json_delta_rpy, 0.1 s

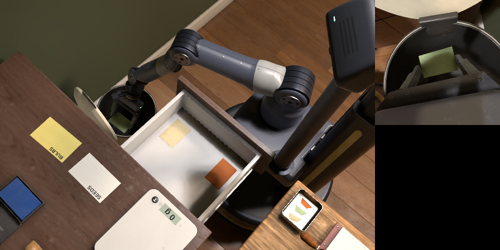R 550 329 318, -6 53 -85, 99 11 0, 89. Camera -88 784 1897, 24 -36 -90, -73 -68 7

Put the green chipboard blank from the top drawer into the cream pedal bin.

{"arm": {"position": {"x": 0.0, "y": -0.2, "z": -1.5}, "grip": 0.93}}
